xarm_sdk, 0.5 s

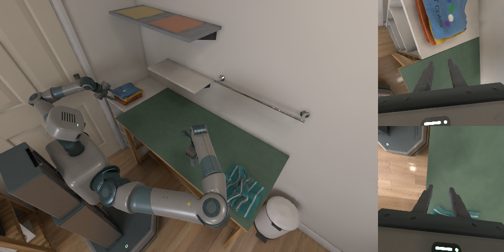R 478 -355 147, 0 1 -100, 100 0 0, 45. L 496 485 158, 62 -1 -79, 79 -7 62, 39. Base. Camera 57 -659 995, 52 45 -73, 67 -75 2
right.set_servo_cartesian([477.8, -355.2, 147.1, 180.0, -0.3, 90.0])
right.set_gripper_position(300)
left.set_servo_cartesian([496.1, 484.8, 157.8, 142.0, -1.6, 86.5])
left.set_gripper_position(257)
base.move(0.0, 0.0, 0.0)

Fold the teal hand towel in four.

right.set_servo_cartesian([480.1, -343.6, 141.5, 180.1, -1.7, 89.9])
left.set_servo_cartesian([497.0, 373.1, 155.7, 153.8, -1.4, 79.6])
left.set_gripper_position(277)
base.move(0.1, -0.2, 0.0)
